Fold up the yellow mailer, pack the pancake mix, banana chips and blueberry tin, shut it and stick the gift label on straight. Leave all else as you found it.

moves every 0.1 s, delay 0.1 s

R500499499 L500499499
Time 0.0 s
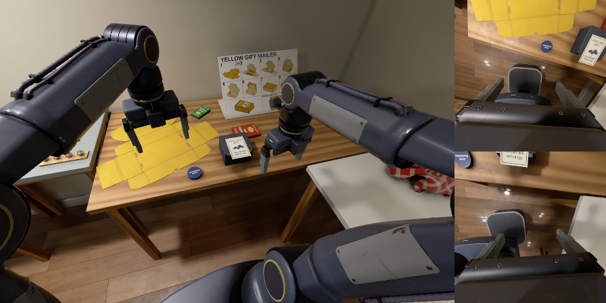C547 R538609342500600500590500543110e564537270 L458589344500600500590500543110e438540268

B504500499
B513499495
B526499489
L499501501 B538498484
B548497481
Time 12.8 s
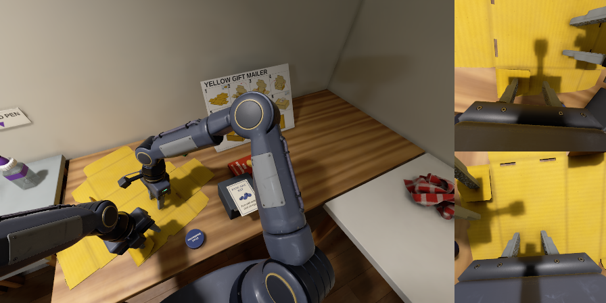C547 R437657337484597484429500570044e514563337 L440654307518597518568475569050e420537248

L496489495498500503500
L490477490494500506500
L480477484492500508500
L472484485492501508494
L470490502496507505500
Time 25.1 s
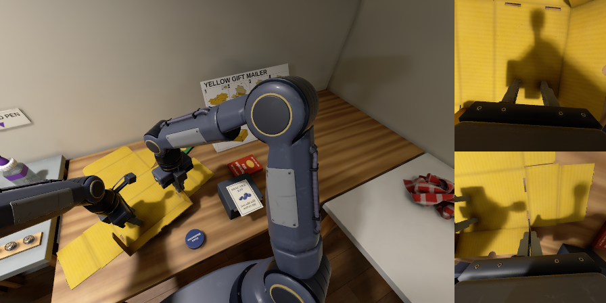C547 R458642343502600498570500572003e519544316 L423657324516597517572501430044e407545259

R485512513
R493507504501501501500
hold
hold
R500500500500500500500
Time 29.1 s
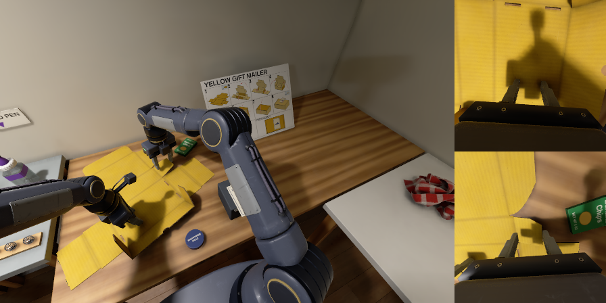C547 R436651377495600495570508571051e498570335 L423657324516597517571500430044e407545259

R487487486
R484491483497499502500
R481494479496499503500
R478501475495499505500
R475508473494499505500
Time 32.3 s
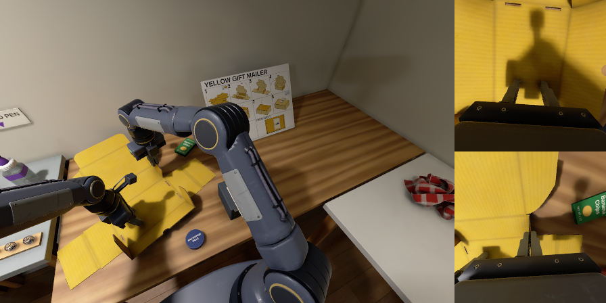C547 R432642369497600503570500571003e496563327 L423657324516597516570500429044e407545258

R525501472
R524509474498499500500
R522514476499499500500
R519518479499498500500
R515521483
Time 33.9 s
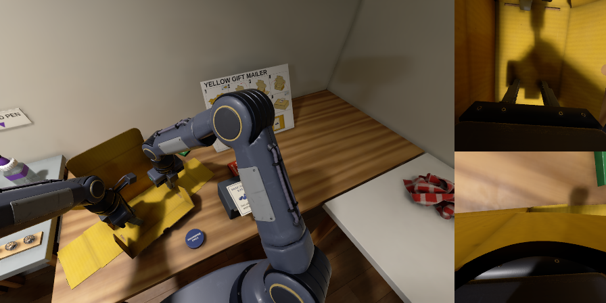C547 R446658355494600506569500572003e506553324 L423657324516597517571501429044e406545260

L510458484501504510540
R500513500499500500500 L515465472500505512540
L518479462500505513540
L519494457500505513540
L509516463500504510526
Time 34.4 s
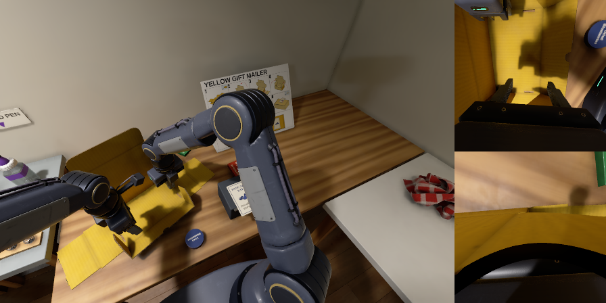C547 R446657355494600506569500572003e506553323 L429641312499599516564513424079e416537242

L500531474500503508500
L494526490
L493514501
L491503508
L491497509
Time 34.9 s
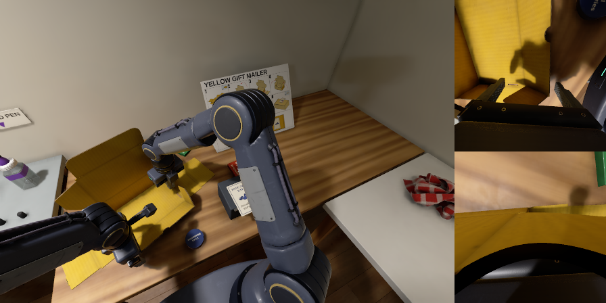C547 R446657355494600506569500572003e506553323 L430651301488598517559521422105e418536242

L492491508
L492488508
L490486509500498500500
L488486510500496500500
L485486511500493500500
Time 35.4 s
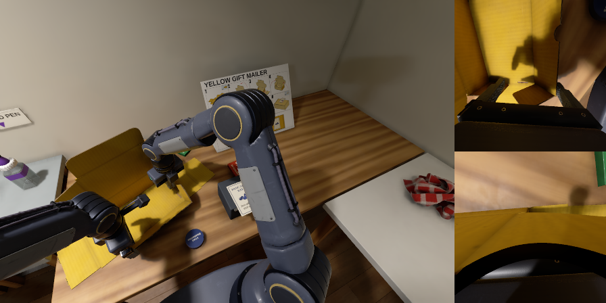C547 R446657355494600506569500572003e506553324 L425646305488598516560520422106e417536241

L483488510500490500500
L483490509500487500500
L484494508499487499500
L486498508497490497500
L489501507496493495500
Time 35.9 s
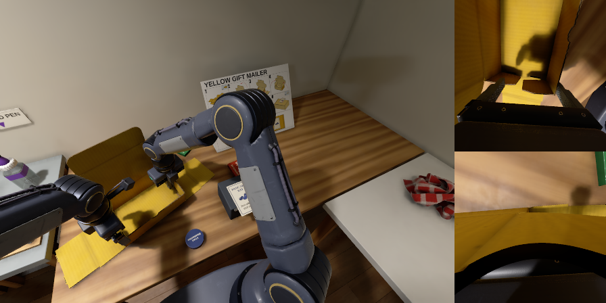C547 R446657355493600505570502572003e506553324 L417641310486598513573519435106e416536241

L494503504496496494500
R501513500 L498505502495498494500
L500506501496499495500
L501506501498500496500
hold
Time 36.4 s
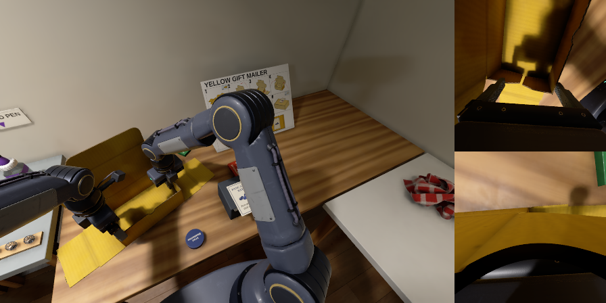C547 R446658355494600506570500572003e506553324 L414642312494600504579507439106e414538246

L501506500
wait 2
R501507500499499500530
R501502500
R501501500
hold
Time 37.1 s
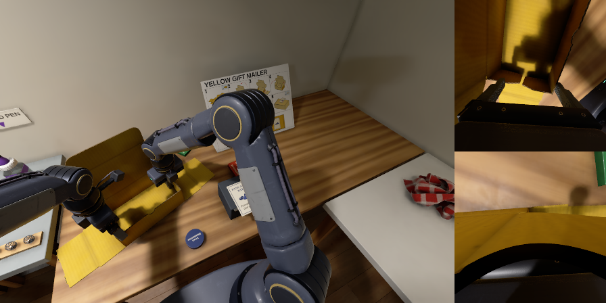C547 R446657355494600505570500572003e506553323 L414642311495600504579507439105e414538245

hold
R502501500500499500500
hold
hold
hold
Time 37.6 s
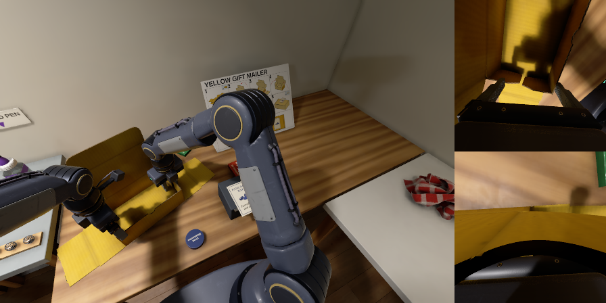C547 R446657355494600505569501573032e506553323 L414642312495600505579507439106e414538245

hold
R501498501
R502494501499500499500
R505490496497502497500
R507488492495503495468 L501505498498500498500
R506491494
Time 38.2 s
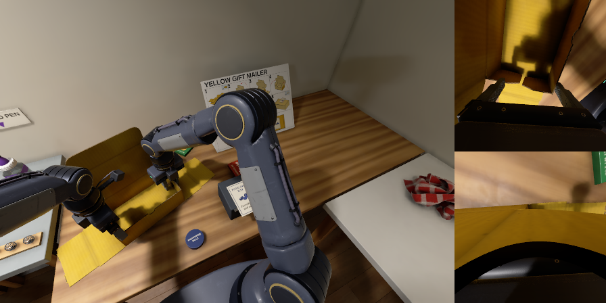C547 R447655354497600502570501571033e507553323 L414642312495600505579507439106e414538245

R503496497
R501498499
R500499499
hold
hold
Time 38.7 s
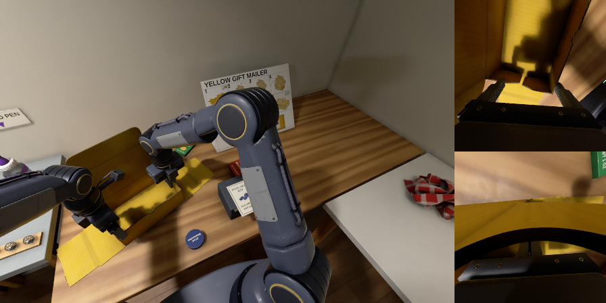C547 R448653353499600500571501571003e508552322 L414642312495600504579507439106e414538245

hold
L502494498499501499500
L502482496500501500460
L497472489501496498460
L491471482502489494460
L485480479503482490460
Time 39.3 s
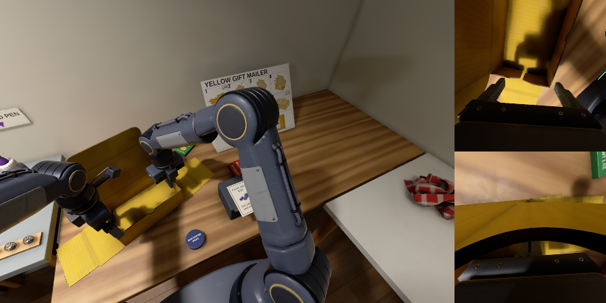C547 R448653353499600500571501571003e508552322 L414635309496600505580506441099e415537238

L481490479503477487460
L479496478503474486460
L479498479504473487460
L479500479504474487460
R501500500 L480501479504475487460
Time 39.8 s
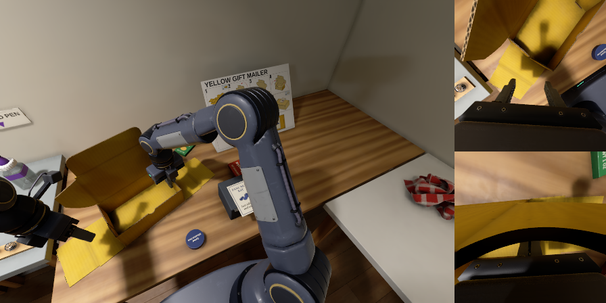C547 R449653353499600500571501571003e508552322 L403629298515598514597489479053e416536223

R504500501 L480503479504474487461
R507500503 L480505478504474487500
R508500504 L481508478504474487500
R508500504499500500500e507502506 L482511479504474487500
R506499503497500502500 L483515483503475487500
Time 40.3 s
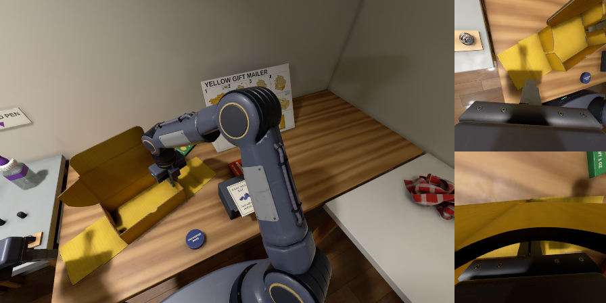C547 R451653354499600500571501571003e509552322 L392632287527591532590464524000e419536218

R504499502494501505500 L485520487503475487500
R502498501493501507500 L490527494504476489500
R502498501493500507500 L497530501503480491500
R502498501493500507500 L511523513501489495500
R502498501494500506500 L523513524500496498500
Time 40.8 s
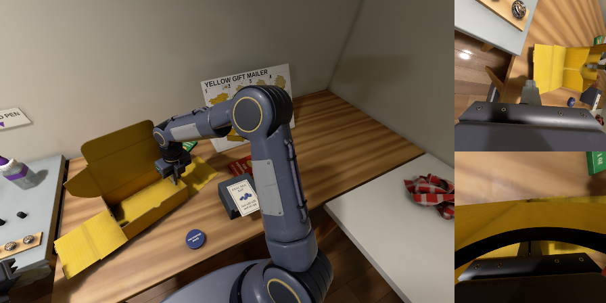C547 R452652355491599491570513570003e516553327 L385644282528581551561444556000e413538225

R501499499500500500500 L525502525
R499501498506500494500 L519493519
R498502496510500491500 L513482515
R499502497510500491500 L511475516501500500520
R500501498506500494500 L510475517
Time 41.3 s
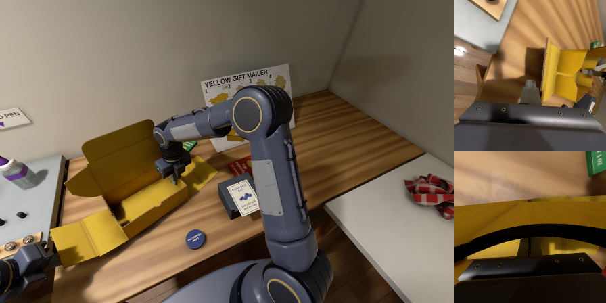C547 R452652355493600494571509570003e514552326 L395644293528581552558443558000e414537225

L508480517500500500540
L508484519
L510488521500500500535
L513492524
R501501499500499499500 L515494526
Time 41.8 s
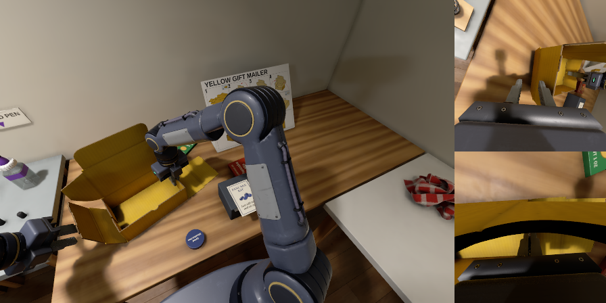C547 R451652355498600500571502570003e511552324 L400634303528581552558443558041e416536223

L517497525501500501500
R501501499500499499500 L517501524502499501500
L516506521502498501500
L513511517501498502500
L512515514501499502500
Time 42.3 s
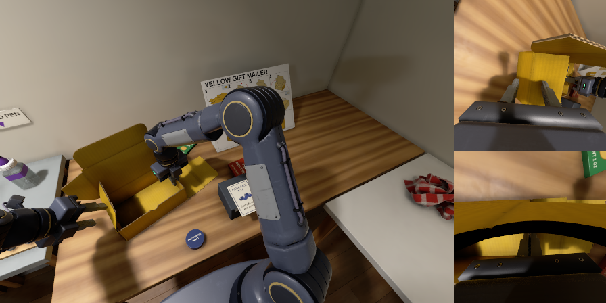C547 R451652355499600500571500570003e511552323 L407634316527580553558442558047e414537229

L509518511502499502500
L505517508501498503500
L502515506498498505500
L501512505494498509500
L500510504491498514500
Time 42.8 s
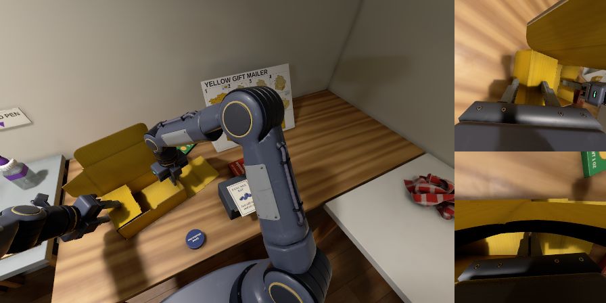C547 R451652355499600501571500570003e510552323 L411642322521581554559445559048e412538237

L499508503491498517500
L498507503491497518500
L497508503492497519500e551494533
L497509503493498520500e559498536
L496511501494498521500
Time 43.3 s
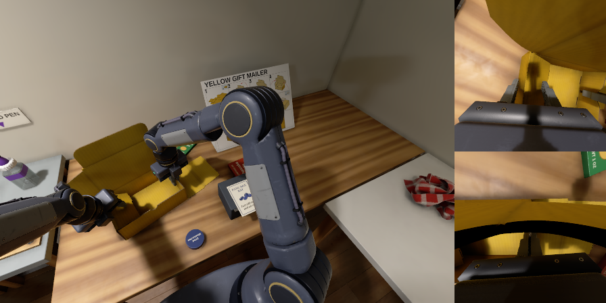C547 R451652355499600500571500570003e510552323 L410647324494591541569474568048e428535250

L494513499495498521460
L492512497498499516460
L491509495501500510460
L492505494502500504460
L494503493500499501471
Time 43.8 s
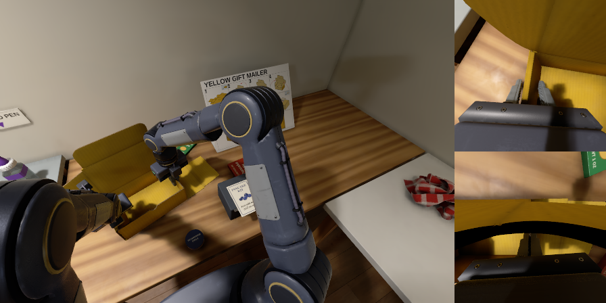C547 R451652355499600500571500570003e510552323 L407652324465586537572499570029e455539264

hold
L497504496498498502500
hold
hold
L498507499498497501497
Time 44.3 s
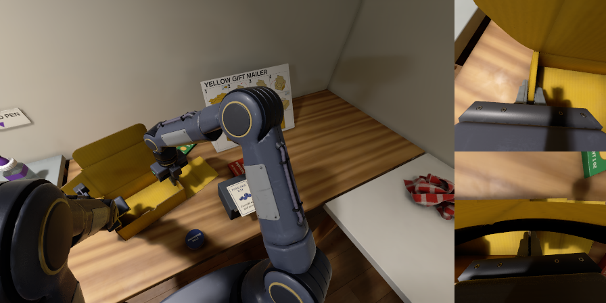C547 R451652355499600500571500570003e510552323 L406652323465585539573498569009e454538264

L498511499
L498514499
L498517499498497500506
L498517498498497500506
L498512498499497501500
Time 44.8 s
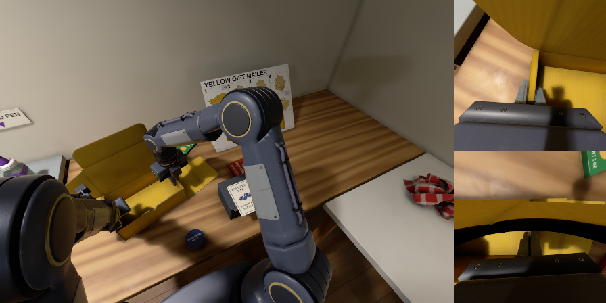C547 R451653355499600500571500570003e510552324 L406654324466586539573498568011e453539266

L498511498
hold
hold
hold
R500500500500500500500
